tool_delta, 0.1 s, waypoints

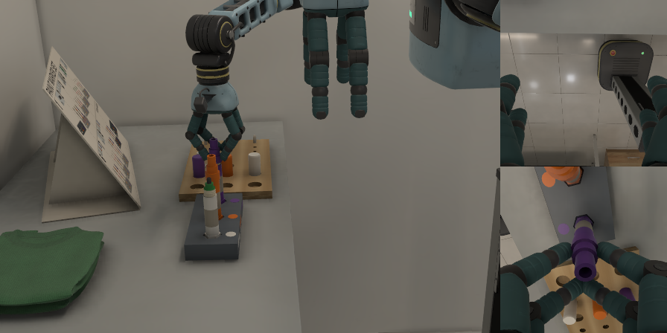R -79 431 1188, 0 100 0, -97 0 24, 19, tips 19 -16 130, 19 18 130, -19 4 126, -19 -6 126. L 80 183 685, 0 100 0, 2 0 100, 112, tips 19 66 131, 19 -66 131, -19 -66 131, -19 66 131. Base. Camera 560, -2 37 93, 100 4 0

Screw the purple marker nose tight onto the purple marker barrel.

R506483501500500602485t500524489i500465480m500479486r500521486 L500500500500500500500 B500500500
